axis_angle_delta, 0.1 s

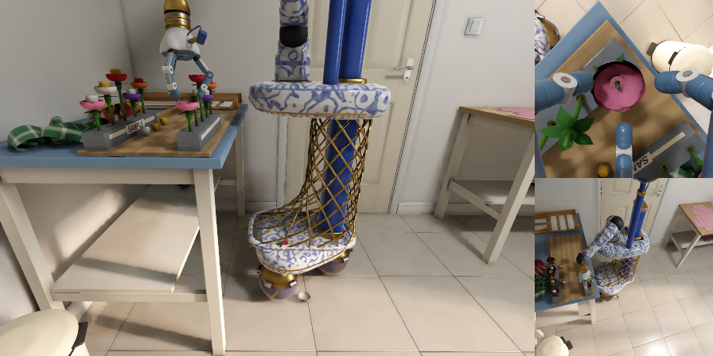R 370 433 949, -4 20 -98, 95 32 3, 61, tips 0 -38 140, 33 19 140, -33 19 140. Base. Camera 167 1120 1015, -1 -92 -39, -100 1 1

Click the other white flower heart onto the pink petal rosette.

position: 3.1 -2.3 2.0; rotation: -0.40 -0.53 -0.75 3.7; thumb: 0.0 -0.1 0.1; index: 0.0 0.0 0.0; middle: 0.0 0.0 0.0
